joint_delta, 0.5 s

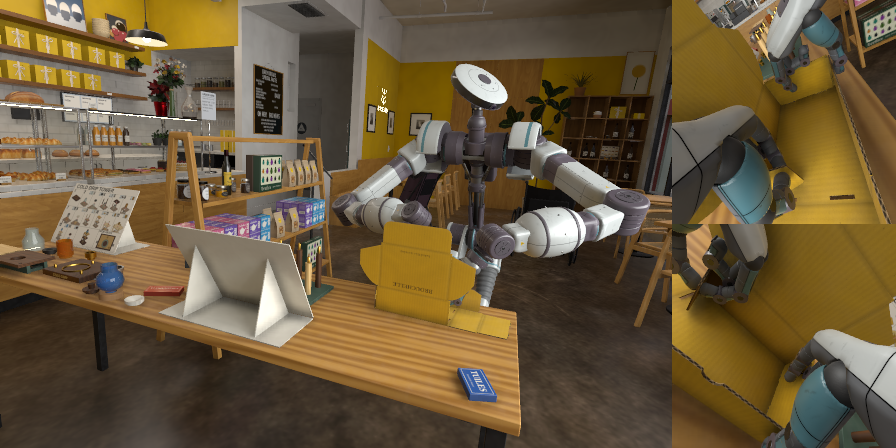R joints 65 36 -63 115 16 -91 54, 661 -101 57, 0 -23 -97, 100 6 -1, 54, tips 21 7 153, 23 108 155, 9 54 88. L joints 86 45 -81 95 83 -46 -20, 714 96 42, -2 0 -100, -43 90 1, 0, tips 25 -48 133, 28 -67 134, 9 -56 78. Torso joints 473. Base. Camera 1881 376 530, -84 -49 -21, -51 86 4

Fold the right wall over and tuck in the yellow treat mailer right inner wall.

R499493492484496488496499t500501500i498500500m500499505 L500499500498498502502500t501486492i502511493m500501502 B500500500
